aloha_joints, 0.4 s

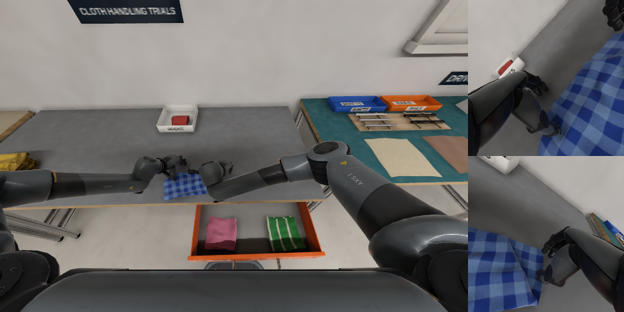R joints 66 19 -101 91 29 -81 124, 513 59 837, 1 -1 -100, 95 -32 2, 38, tips 17 19 123, 26 74 124, 6 74 124, -15 75 121. L joints 54 73 -103 96 -7 -18 104, 551 277 819, 5 -1 -100, -97 25 -5, 76, tips 17 0 124, 28 -92 125, 6 -93 125, -17 -93 121. Torso joints 736. Base. Head 0 52. Camera 125 0 1484, 62 0 -79, 0 -100 0
[0.935, 1.269, -1.801, 1.682, -0.119, -0.320, 1.810, 0.79, 0.017, 0.000, 0.124, 0.028, -0.092, 0.125, 0.006, -0.093, 0.125, -0.017, -0.093, 0.121, 1.149, 0.340, -1.761, 1.593, 0.508, -1.420, 2.168, 0.40, 0.017, 0.019, 0.123, 0.026, 0.074, 0.124, 0.006, 0.074, 0.124, -0.015, 0.075, 0.121, 0.736, 0.000, 0.000, 0.000, -0.002, 0.908]

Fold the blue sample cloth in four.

[1.008, 1.303, -1.855, 1.745, -0.039, -0.348, 1.769, 0.79, 0.017, 0.000, 0.124, 0.027, -0.093, 0.125, 0.006, -0.092, 0.125, -0.017, -0.093, 0.121, 1.149, 0.339, -1.761, 1.592, 0.508, -1.420, 2.168, 0.40, 0.017, 0.019, 0.123, 0.026, 0.074, 0.124, 0.006, 0.075, 0.124, -0.015, 0.074, 0.121, 0.736, 0.000, 0.000, 0.000, 0.000, 0.908]
